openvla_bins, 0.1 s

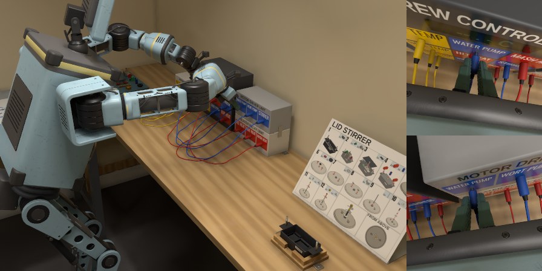R 138 -122 1978, 50 58 65, 50 41 -76, 12. L 33 -216 2124, 51 57 64, 52 39 -76, 12. Base. Camera 970, 0 -88 -47

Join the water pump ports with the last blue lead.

129 128 128 129 128 128 1 129 128 129 128 128 128 1 128 128 128
